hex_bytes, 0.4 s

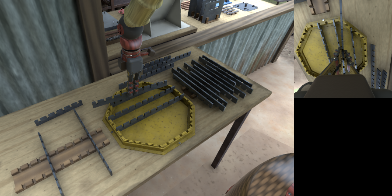R -46 549 612, -1 100 0, -45 0 89, 6. Base. Camera 662, 2 69 72, 100 -3 0

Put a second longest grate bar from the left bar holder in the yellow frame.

5D490797880380A66FFFF800800800
